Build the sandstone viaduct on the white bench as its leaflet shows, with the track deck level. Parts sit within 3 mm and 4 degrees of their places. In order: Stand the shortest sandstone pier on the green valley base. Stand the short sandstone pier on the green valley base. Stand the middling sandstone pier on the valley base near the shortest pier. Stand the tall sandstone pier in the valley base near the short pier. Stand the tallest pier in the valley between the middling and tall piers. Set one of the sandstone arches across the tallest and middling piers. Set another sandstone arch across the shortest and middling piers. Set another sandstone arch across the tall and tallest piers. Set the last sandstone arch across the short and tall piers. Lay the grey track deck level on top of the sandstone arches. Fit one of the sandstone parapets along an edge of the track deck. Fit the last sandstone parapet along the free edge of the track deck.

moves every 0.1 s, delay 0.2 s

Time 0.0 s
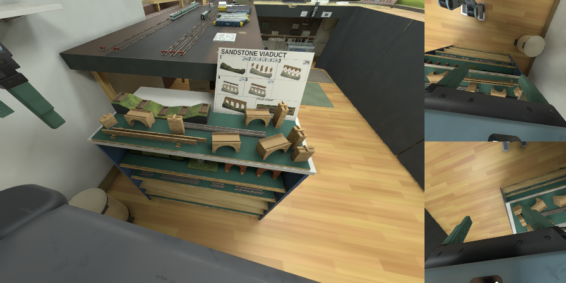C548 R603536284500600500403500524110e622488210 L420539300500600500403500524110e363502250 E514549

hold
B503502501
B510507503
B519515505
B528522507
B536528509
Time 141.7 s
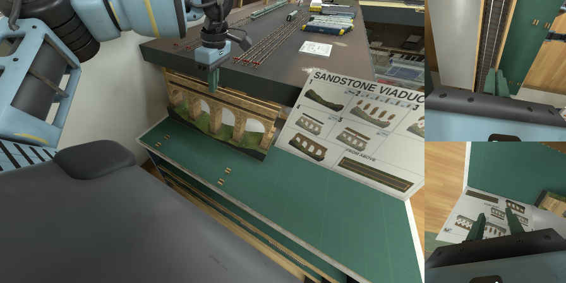C550 R613540301501600501400501504044e612511228 L501562360500600500446499416004e429514333 E533550

hold
L500501500
L500502500
L500504500
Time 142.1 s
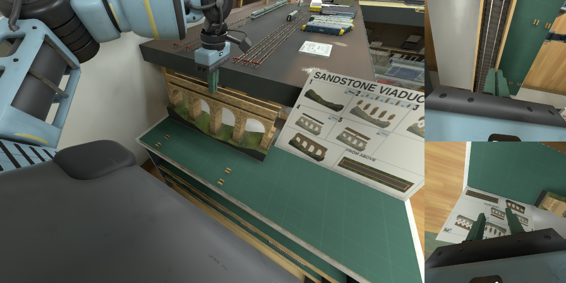C550 R613540301501600501400501504044e612511228 L501563360500600500447499415004e429515333 E533550

L500505500
L500505500
L501504500
L501503500
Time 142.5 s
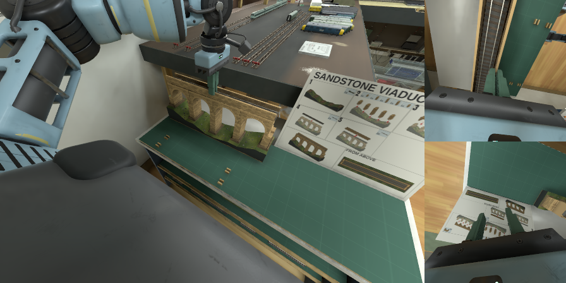C550 R613540301501600501400501504044e612511228 L500565360500600500447499415004e429515333 E533550

L500502500
hold
L499501500500500500500
hold
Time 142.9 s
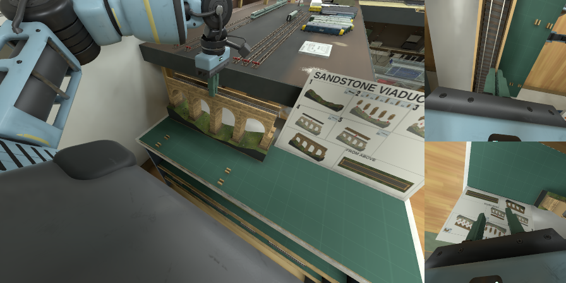C550 R613540301501600501400501504044e612511228 L501566360500600499447500415004e429516333 E533550

L500501500500500500500
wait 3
L501500499
hold
L501500499
L501500500e500504501
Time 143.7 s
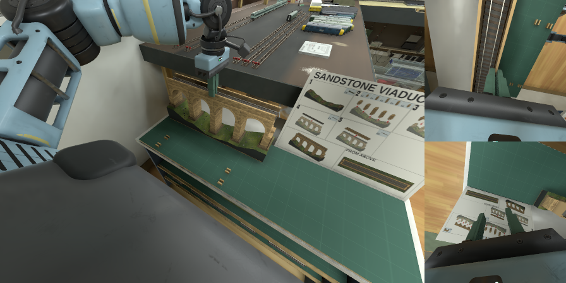C549 R613540301501600501400501504044e612511228 L501566360500600499447500415004e429516333 E533550

hold
hold
L500500500500500500513
hold
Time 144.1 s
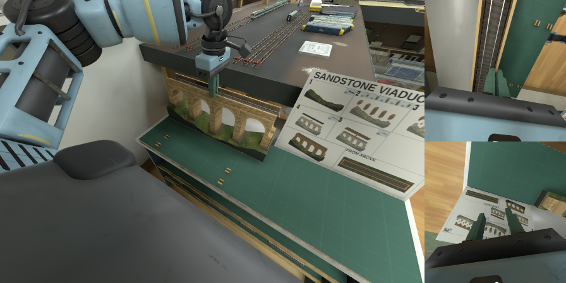C550 R613540301501600501400501504044e612511228 L501566360500600499447500415004e429517333 E533550

hold
hold
hold
L500495500
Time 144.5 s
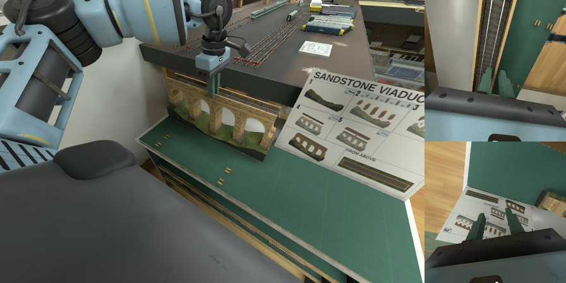C550 R613540301501600501400501504044e612511228 L501566360500600499447500415017e429517333 E533550

L499489500
L495479501
L489470503
L479465505
L471465506500500500540e482493494
